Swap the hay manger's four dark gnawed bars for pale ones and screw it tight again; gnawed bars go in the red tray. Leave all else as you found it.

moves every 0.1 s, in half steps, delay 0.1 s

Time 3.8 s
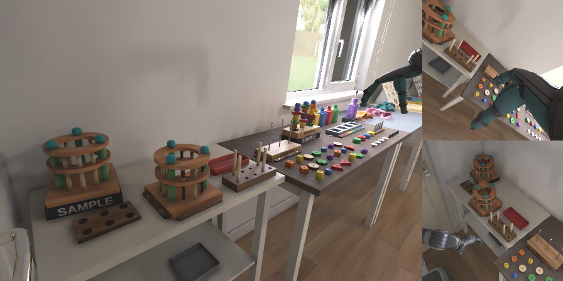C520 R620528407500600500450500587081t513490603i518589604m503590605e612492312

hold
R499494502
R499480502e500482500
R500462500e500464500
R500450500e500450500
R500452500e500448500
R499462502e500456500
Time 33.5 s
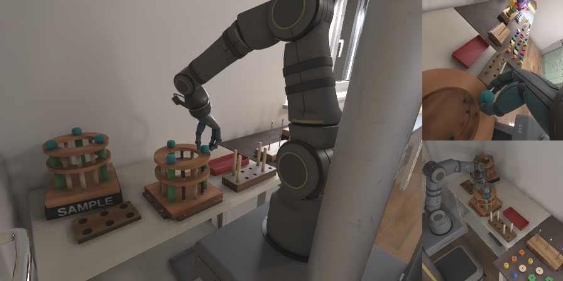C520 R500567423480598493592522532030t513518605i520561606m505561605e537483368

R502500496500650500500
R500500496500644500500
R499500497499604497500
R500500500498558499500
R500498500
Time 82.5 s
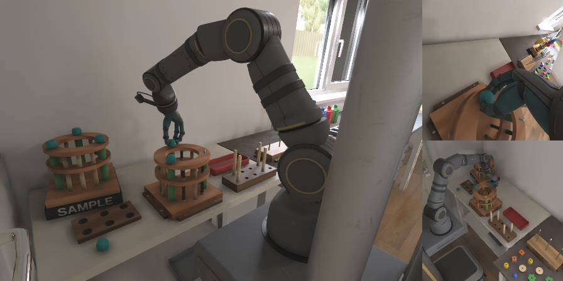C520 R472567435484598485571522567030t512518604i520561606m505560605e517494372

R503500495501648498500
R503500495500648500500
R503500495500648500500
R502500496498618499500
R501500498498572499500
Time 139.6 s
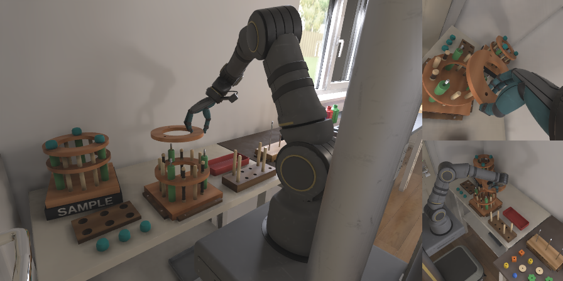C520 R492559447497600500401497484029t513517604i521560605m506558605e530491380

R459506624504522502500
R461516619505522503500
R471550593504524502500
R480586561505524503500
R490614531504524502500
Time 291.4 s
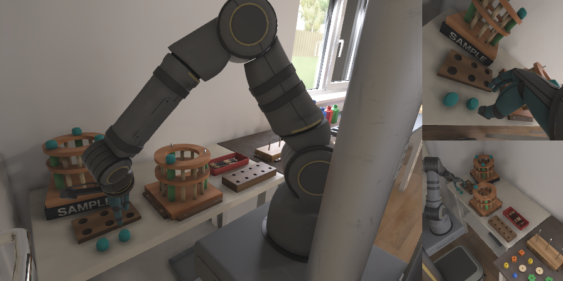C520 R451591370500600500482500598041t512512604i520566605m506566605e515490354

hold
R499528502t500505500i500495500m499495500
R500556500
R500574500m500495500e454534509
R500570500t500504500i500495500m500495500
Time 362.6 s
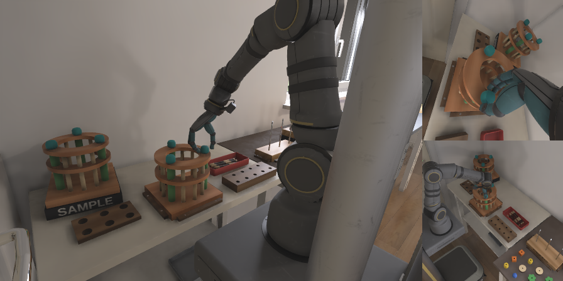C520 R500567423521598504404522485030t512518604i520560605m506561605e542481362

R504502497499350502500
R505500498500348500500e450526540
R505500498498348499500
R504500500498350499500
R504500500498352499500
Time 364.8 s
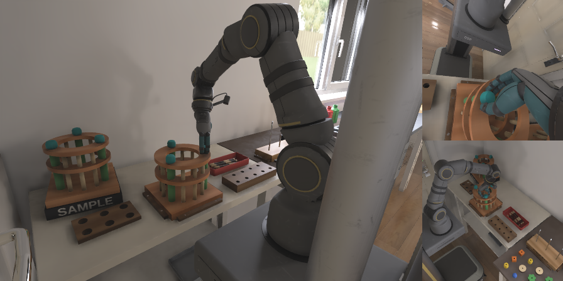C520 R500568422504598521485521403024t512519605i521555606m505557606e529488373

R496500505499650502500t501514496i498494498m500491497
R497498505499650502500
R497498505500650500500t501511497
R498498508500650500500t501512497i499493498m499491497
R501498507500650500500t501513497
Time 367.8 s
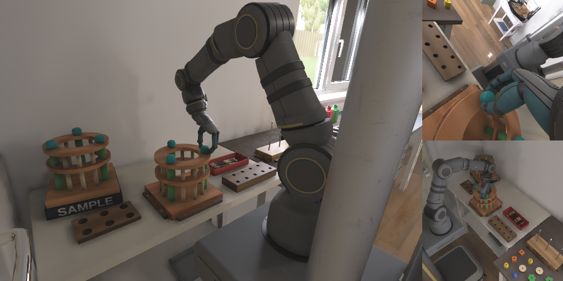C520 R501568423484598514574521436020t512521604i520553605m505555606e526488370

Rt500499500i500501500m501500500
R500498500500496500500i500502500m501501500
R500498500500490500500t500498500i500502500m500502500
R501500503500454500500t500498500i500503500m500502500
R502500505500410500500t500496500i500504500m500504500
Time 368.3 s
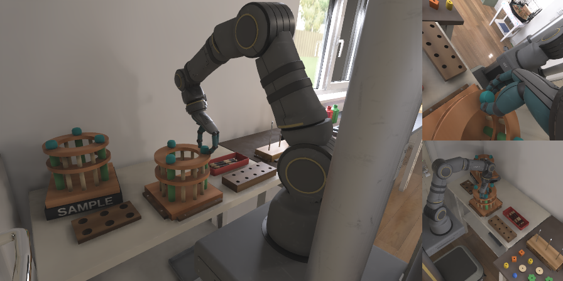C520 R501568423483598512579521442025t512519604i521556605m506558606e526488369

R502500505500372500500t500497500i500504500m500504500
R500498504500356500500t500499500i500504500
R499498506500352500500
R499498506500350500500t501501500i499501500m500500499
R497498505501350498500t501501500
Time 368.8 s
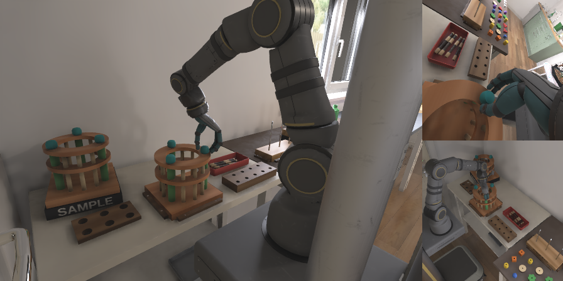C520 R500568423480598492591522535032t512517604i521561605m506561606e534483362

R498498504501350498500
R496500503501350498500
R495500502500350500500
R495500502500356500500
R495498502500362500500
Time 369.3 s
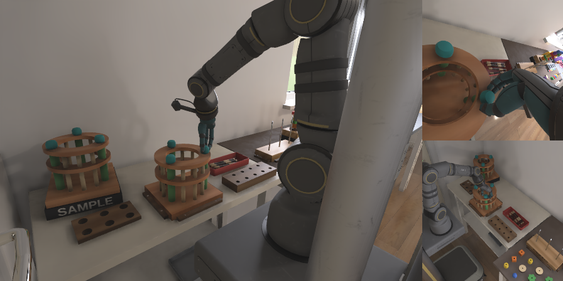C520 R500568423498598478510522597031t513518604i520561605m506561605e547480355

R497498501502370501500
R497498501502376501500
R497500501502380501500
R498500499501380498500
R498500499500376500500
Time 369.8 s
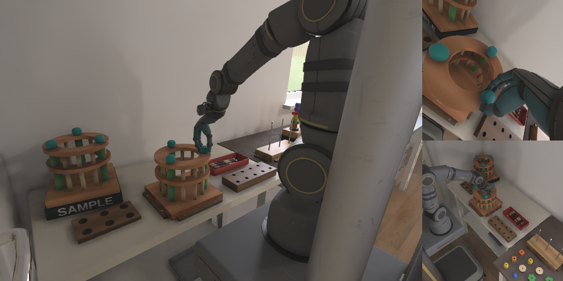C520 R500568423516598485430522568031t513518604i520561605m506561605e549480355

R496498498500370500500
R496498498501362503500
R497498496501354503500
R500500496499350502500
R502500496499348502500
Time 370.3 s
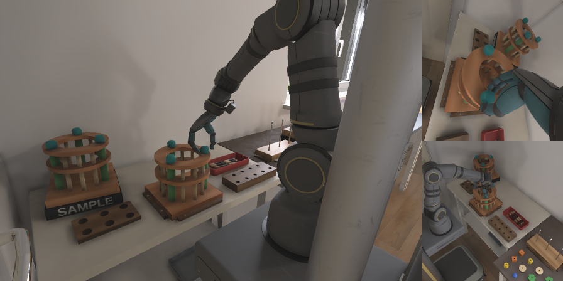C520 R500568423521598506405522477031t513518604i520561605m506561605e539482364

R504500497500348500500
R505500498500350500500
R505500498498350499500e455526534
R506500501498350499500
R506500501498350499500
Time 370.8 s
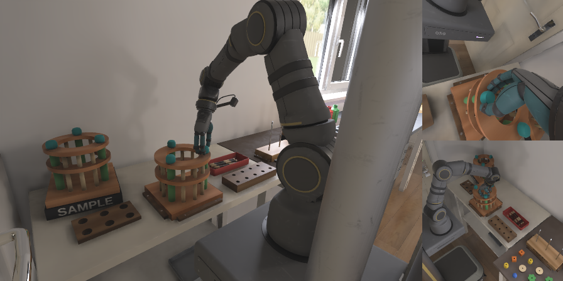C520 R500568422507598520468521408031t513518604i520561605m506561605e532486371

R504500502498376499500
R502500501500424500500
hold
hold
R502498501500498500500
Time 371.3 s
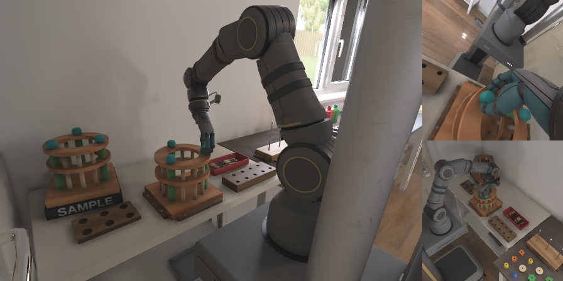C520 R500568422493598520532521408031t513518604i520561605m506561605e528488373

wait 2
Rt500502500i500498500m499498500
R501500503500502500500t500505500i500496500m499496500
R501500503500504500500m500496500
R499500502500506500500t500504500i500496500m500496500
R500500500500514500500t500499500i500496500m500496500
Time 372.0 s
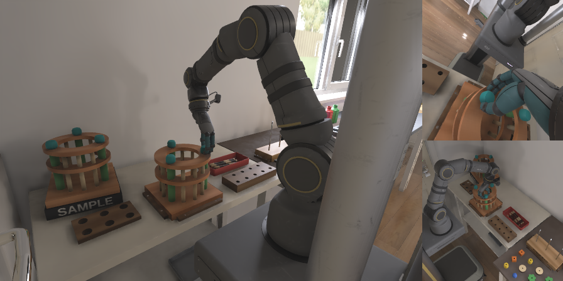C520 R500568423493598520532521408024t512521605i520557605m505558605e528488373

R498500499500552500500i500496500m500496500
R498500499500594500500t500501500i500500501m500501500
R495500502500628500500t501509498i500499499m500498499
R494500504499640502500t502516496i499496498m500495498
R496500505499644502500t502514497
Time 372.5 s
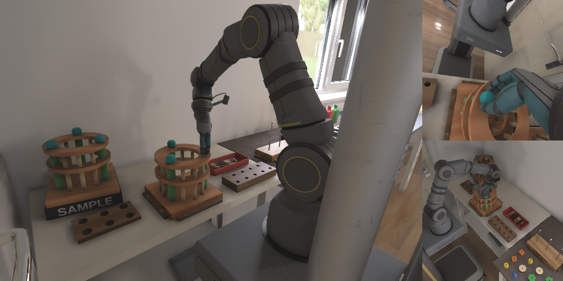C520 R500568422503598521489522403024t512520605i520556606m505557605e530488373

R496500503499644502500t503514497i499493499m500494498
R498498504500644500500t503515496i499492498m499493497
R498498504500644500500t503516495m499492497
R500498504500644500500
R500500504499644502500
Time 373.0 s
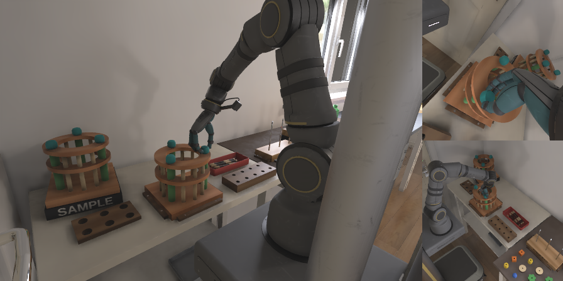C520 R500568423520598508410522462020t512523604i520556605m505556605e538483366

R502500505501640503500i498491498
R502500505502636501500
R502498505502628501500
R502498505502622501500
R502498505502612501500
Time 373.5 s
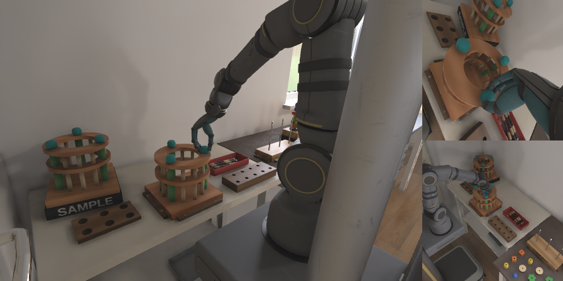C520 R500568423518598487421522557020t512524604i520556606m505556605e548480356

R502498505502600501500t503513496i499491497
R502498505502590501500t503511497i499492497m500493497
R503500504500582500500t502510498i499493498m501495498
R503500504500580500500
R503498504500580500500
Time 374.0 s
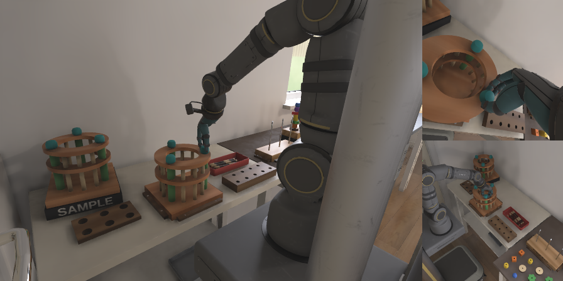C520 R500568423504598479484521596020t513523604i520556605m505555605e548480354

R501498503502580501500
R502500501502578501500
R502500501502578501500
R502500501499578502500t503514496
R502500501499580502500t503513496
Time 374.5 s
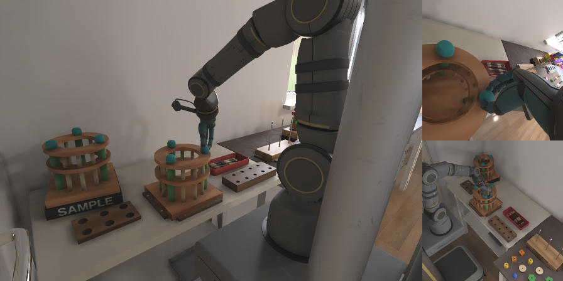C520 R500568423492598481539520590020t512522604i520555605m506555605e543481357

R502500501500578500500
R502500501500578500500t504514496i499493498m499494498
R502500501500578500500t504516496i498492498
R503500499499578502500t504517495m499493497
R503500499500578500500t504515496i498493498m500494498e463512518
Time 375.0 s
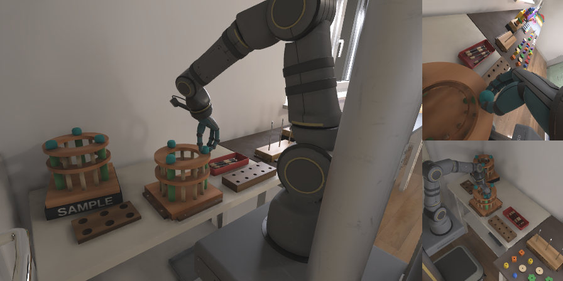C520 R500568423483598488578521559020t512522604i520555605m505555605e538482361

R503500499500578500500t504514496m500495498
R503500499500578500500t504512497i499494498m500496499
R503500499499578502500t504511497
R503500499499578502500t504513496i499493498m500495498
R501500498498578499500t505515496
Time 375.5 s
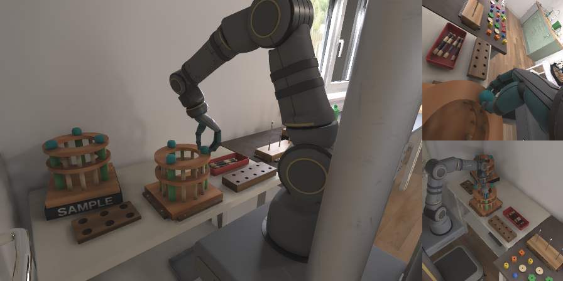C520 R501568423479598499598521507020t512522604i520555605m505555605e531484364

R501500498498578499500t505517495i499492498m500494498
R501500498500578500500t506517495
R500500500500578500500
R500500500500570500500
R500500500500546500500
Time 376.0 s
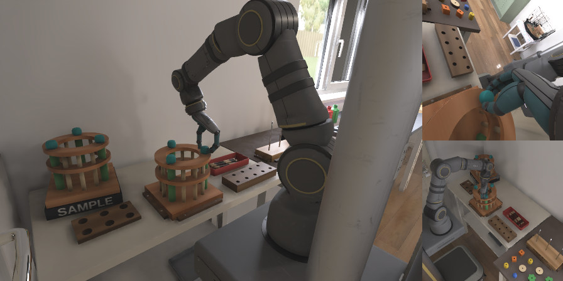C520 R501568423483598511583521448019t510523604i520555605m505555605e526488369

R502500501500484500500
hold
hold
hold
hold
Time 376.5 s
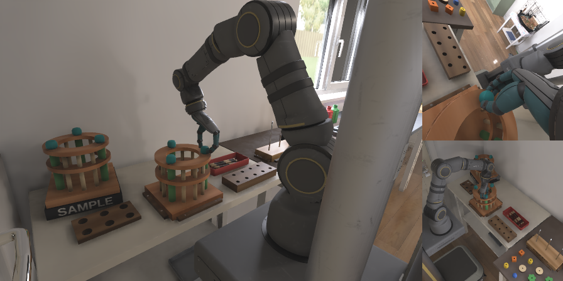C520 R501568423483598511583521449019t514523604i520555605m505555605e527487369

R502500501500498500500t502510498i499495499m500496499
Rt500502500i500499500m500499500
R501500503500498500500t500499500i500501500m500501500
R501500503500498500500t500499500i500502500m500502500
R499498502t500498500i500502500m500503500
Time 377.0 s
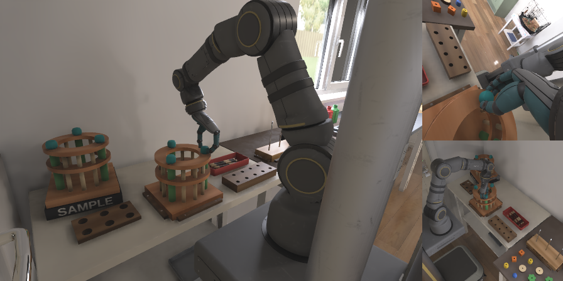C520 R501567423482598511584521450022t514521605i520555605m505555605e527487369

R500490500500498500500t500498500i500503500m500503500
R501464498500494500500t500493500i500507500m500507500
R503438495498482499500t499488500i500513500m500512500
R502428492497448496500m500511500
R502436490497410492500
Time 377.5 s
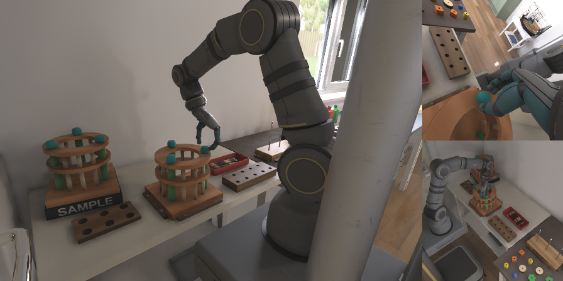C520 R501561422482598509587520456040t513513605i520565606m505565605e530485366

R502444487499384488500
R501448485500374487500
R501450480502370487500
R502452477503370488500
R503454475507370490500
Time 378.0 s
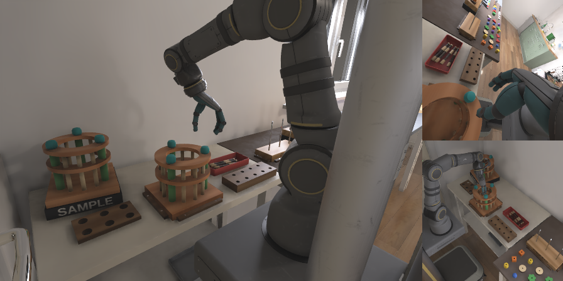C520 R501549418488599495592513537050t513508605i520570605m505570605e542481356

R503456470509370491500
R502458468511370492500
R504460464510372494500
R506462465511374496500e631532463
R505466467510382498500e628542479
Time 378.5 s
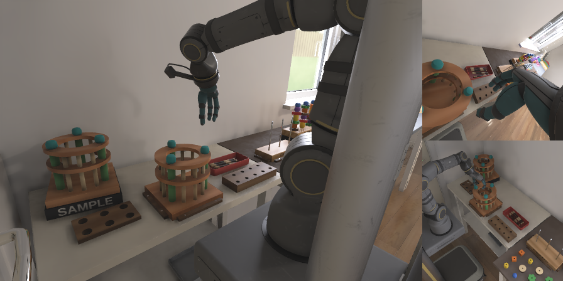C520 R502540411499600496523504597050t513508605i520570605m505570605e567482344

R504476478507416499500e590534492
hold
hold
R499500502500496500500
hold
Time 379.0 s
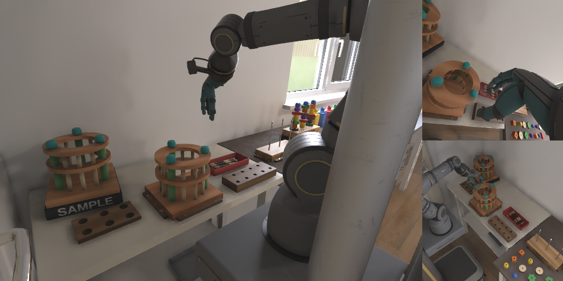C520 R503536408500600500477500597050t513508605i520570605m505570605e579487343

R499500502500500500500
hold
hold
hold
hold
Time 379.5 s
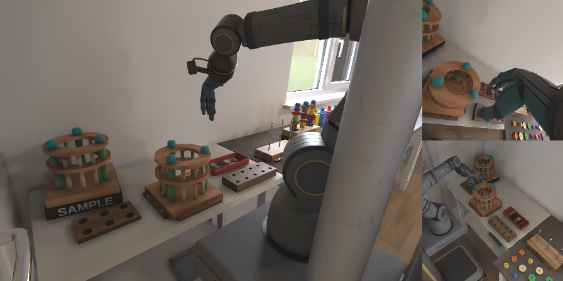C520 R502536408500600500476500597050t513508605i520570605m505570605e579487343

hold
hold
hold
hold
hold
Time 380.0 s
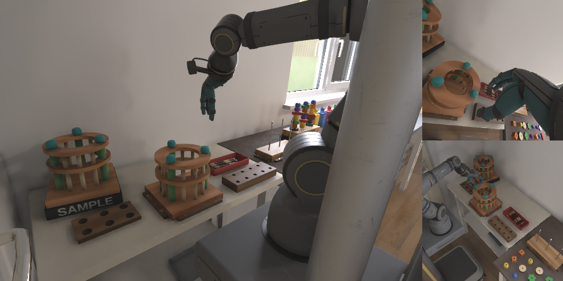C520 R502536408500600500476500597050t513508605i520570605m505570605e579486343

hold
hold
hold
hold
hold
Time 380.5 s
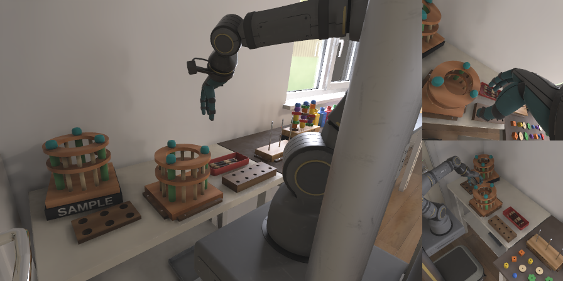C520 R503536408500600500476500597050t513508605i520570605m505570605e579486343

done
